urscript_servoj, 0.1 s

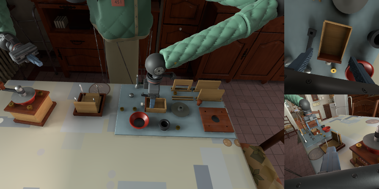R joints 81 131 -118 140 -5 33 60, 324 -470 183, 70 68 -22, 70 -72 0, 0. L joints 99 31 -117 123 83 -67 -15, 576 29 80, 0 0 -100, 95 -30 0, 88. Torso joints 645. Base. Camera 1078 -176 716, -63 19 -75, 26 97 3
servoj([1.4084, 2.2946, -2.0593, 2.4352, -0.0866, 0.5744, 1.0386]) # right
rq_move(255) # right
servoj([1.7236, 0.5355, -2.0474, 2.1483, 1.4538, -1.1627, -0.2678]) # left
rq_move(51) # left
set_torso([0.645])
set_base([0.000, 0.000, 0.0000])

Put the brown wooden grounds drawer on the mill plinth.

servoj([1.4083, 2.2948, -2.0589, 2.4360, -0.0869, 0.5737, 1.0386]) # right
servoj([1.7202, 0.5349, -2.0490, 2.1468, 1.4499, -1.1615, -0.2672]) # left
set_base([0.000, 0.000, -0.0004])
